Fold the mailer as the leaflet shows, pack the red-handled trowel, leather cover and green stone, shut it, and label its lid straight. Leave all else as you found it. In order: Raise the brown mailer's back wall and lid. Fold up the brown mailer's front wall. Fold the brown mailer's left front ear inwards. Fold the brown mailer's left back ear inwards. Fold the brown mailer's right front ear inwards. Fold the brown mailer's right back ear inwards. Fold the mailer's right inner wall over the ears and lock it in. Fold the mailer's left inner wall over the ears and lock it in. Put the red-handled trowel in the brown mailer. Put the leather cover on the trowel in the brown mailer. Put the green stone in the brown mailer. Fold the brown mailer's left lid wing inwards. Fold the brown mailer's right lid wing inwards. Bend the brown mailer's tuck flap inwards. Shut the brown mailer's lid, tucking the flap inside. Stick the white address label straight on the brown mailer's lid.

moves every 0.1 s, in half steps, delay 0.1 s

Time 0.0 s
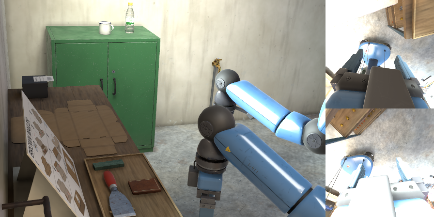C521 R555652558500600500513500599094e612610504 L533641448500600500513500599094e591607400

hold
R500494500 L500494500
R500482500e500484500 L500482500e500484500
R500472500e500470500 L500472500e500470500
R500474500e500470500 L502474500e502470500
R502488498e500486500 L502488500e502486500
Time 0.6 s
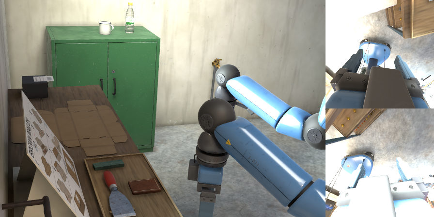C521 R555647558500600500513500599094e612607504 L532636448500600500513500599094e591604400

hold
hold
hold
hold
R500498500
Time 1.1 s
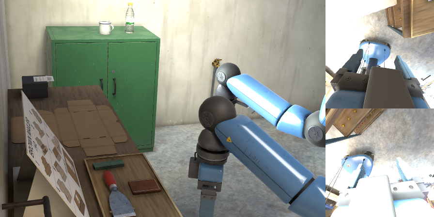C521 R555647558500600500513500599094e612605504 L532635448500600500513500599094e591602400

B500498500
B501495501
B503491503
B504487504
B504483505
B505479506
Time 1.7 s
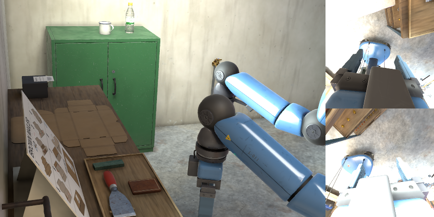C521 R553646561500600500512500599094e611605508 L532635451500600500512500599094e591602404

B507476506
B508472507
B508468509
B509465510
B511462511
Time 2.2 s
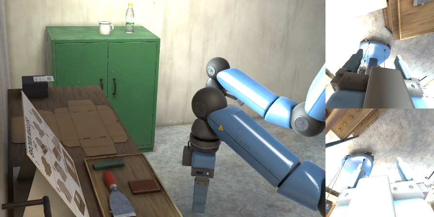C521 R548646573500600500509500600094e606605522 L529635463500600500509500600094e589602417

B512458512
B512455512
B513452513
B514449514
B514446515
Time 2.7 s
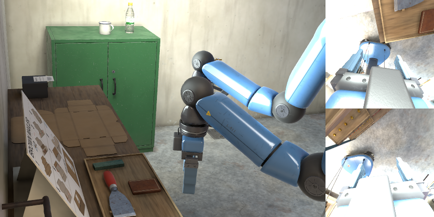C521 R537647593500600500505500600094e598605544 L524635482500600500505500600094e586602439

B515444516
B516442516
B517440516
B517439517
B518437518
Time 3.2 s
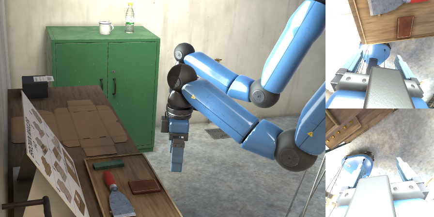C521 R522647619500600500498500600094e586605574 L516635507500600500499500600094e581602468

B518435518
B518433519
B519433519
B519433519
B519432519
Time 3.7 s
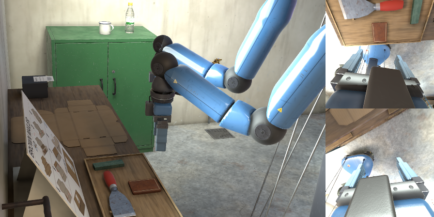C521 R503647647500600500491500600094e570605607 L504635535500600500491500600094e572602501

B519432519
B519432519
B519432519
B519432518
B518432518
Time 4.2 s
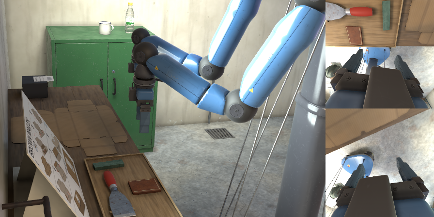C521 R480647675500600500484500599094e550605640 L490635564500600500484500599094e560602534

B518433519
B518435519
B518437518
B517438517
B517439516
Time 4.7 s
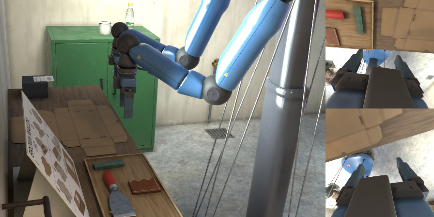C521 R457647700500600500477500597094e529605670 L475635590500600500477500597094e547602566

B516441516
B515444516
B515446515
B514449514
B513452514
